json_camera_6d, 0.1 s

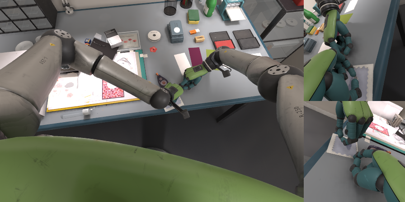R 183 -61 783, -14 67 73, -98 1 -19, 0, tips 32 78 94, 29 109 122, 6 40 64, -10 38 59, -22 37 55. L 107 -3 730, 2 37 93, -63 73 -28, 0, tips 17 -35 106, 19 -55 108, 6 -44 71, -10 -40 63, -21 -40 56. Camera 681, 0 -40 -92
{"right": {"position": [0.183, -0.061, 0.783], "rotation": [0.138, 0.745, -0.653, -0.981, 0.012, -0.193], "gripper": 0.000, "thumb": [0.032, 0.078, 0.094], "index": [0.029, 0.109, 0.122], "middle": [0.006, 0.040, 0.064], "ring": [-0.010, 0.038, 0.059], "little": [-0.022, 0.037, 0.055]}, "left": {"position": [0.107, -0.003, 0.730], "rotation": [0.779, 0.576, -0.249, -0.627, 0.728, -0.279], "gripper": 0.000, "thumb": [0.017, -0.035, 0.106], "index": [0.019, -0.055, 0.108], "middle": [0.006, -0.044, 0.071], "ring": [-0.010, -0.040, 0.063], "little": [-0.021, -0.040, 0.056]}}

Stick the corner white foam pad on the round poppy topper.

{"right": {"position": [0.185, -0.060, 0.783], "rotation": [0.133, 0.747, -0.652, -0.984, 0.022, -0.175], "gripper": 0.000, "thumb": [0.032, 0.078, 0.094], "index": [0.026, 0.101, 0.124], "middle": [0.006, 0.040, 0.064], "ring": [-0.010, 0.038, 0.059], "little": [-0.022, 0.038, 0.056]}, "left": {"position": [0.075, -0.021, 0.722], "rotation": [0.762, 0.592, -0.262, -0.647, 0.710, -0.278], "gripper": 0.000, "thumb": [0.017, -0.036, 0.105], "index": [0.019, -0.054, 0.107], "middle": [0.006, -0.044, 0.071], "ring": [-0.010, -0.040, 0.063], "little": [-0.021, -0.040, 0.056]}}
